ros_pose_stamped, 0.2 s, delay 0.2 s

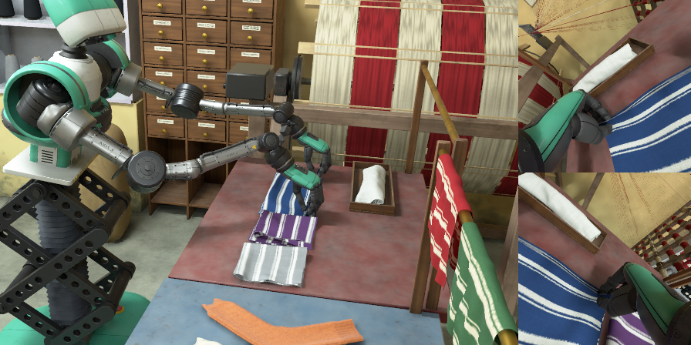R 721 -100 826, 9 -1 -100, 99 -14 9, 1, tips 15 37 124, 21 51 126, 4 55 125, -13 54 122, -27 55 110. L 758 143 828, 8 0 -100, -99 14 -8, 1, tips 15 -38 124, 21 -53 125, 4 -54 125, -12 -53 121, -28 -57 110. Base. Camera 626 -1509 1513, -3 92 -39, 100 5 3
right_pose: {position: {x: 0.7207, y: -0.1001, z: 0.8256}, orientation: {x: 0.754, y: 0.655, z: 0.030, w: 0.034}}
right_gripper: {position: 0.0014}
right_thumb: {thumb_x: 0.0147, thumb_y: 0.0367, thumb_z: 0.1244}
right_index: {index_x: 0.0210, index_y: 0.0513, index_z: 0.1259}
right_middle: {middle_x: 0.0043, middle_y: 0.0549, middle_z: 0.1249}
right_ring: {ring_x: -0.0126, ring_y: 0.0545, ring_z: 0.1215}
right_little: {little_x: -0.0270, little_y: 0.0554, little_z: 0.1095}
left_pose: {position: {x: 0.7576, y: 0.1432, z: 0.8279}, orientation: {x: -0.656, y: 0.754, z: -0.028, w: 0.028}}
left_gripper: {position: 0.0010}
left_thumb: {thumb_x: 0.0150, thumb_y: -0.0377, thumb_z: 0.1238}
left_index: {index_x: 0.0212, index_y: -0.0532, index_z: 0.1250}
left_middle: {middle_x: 0.0038, middle_y: -0.0541, middle_z: 0.1249}
left_ring: {ring_x: -0.0123, ring_y: -0.0530, ring_z: 0.1212}
left_little: {little_x: -0.0284, little_y: -0.0569, little_z: 0.1100}
base: {forward: 0.0000, left: 0.0000, turn_left: 0.000}

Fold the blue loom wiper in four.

right_pose: {position: {x: 0.7234, y: -0.0996, z: 0.8275}, orientation: {x: 0.754, y: 0.655, z: 0.031, w: 0.034}}
right_gripper: {position: 0.0129}
right_thumb: {thumb_x: 0.0151, thumb_y: 0.0323, thumb_z: 0.1244}
right_index: {index_x: 0.0208, index_y: 0.0625, index_z: 0.1247}
right_middle: {middle_x: 0.0043, middle_y: 0.0620, middle_z: 0.1254}
right_ring: {ring_x: -0.0123, ring_y: 0.0628, ring_z: 0.1214}
right_little: {little_x: -0.0272, little_y: 0.0645, little_z: 0.1095}
left_pose: {position: {x: 0.7604, y: 0.1418, z: 0.8293}, orientation: {x: -0.655, y: 0.754, z: -0.028, w: 0.028}}
left_gripper: {position: 0.0159}
left_thumb: {thumb_x: 0.0148, thumb_y: -0.0298, thumb_z: 0.1243}
left_index: {index_x: 0.0209, index_y: -0.0636, index_z: 0.1251}
left_middle: {middle_x: 0.0041, middle_y: -0.0638, middle_z: 0.1252}
left_ring: {ring_x: -0.0123, ring_y: -0.0643, ring_z: 0.1216}
left_little: {little_x: -0.0275, little_y: -0.0664, little_z: 0.1095}
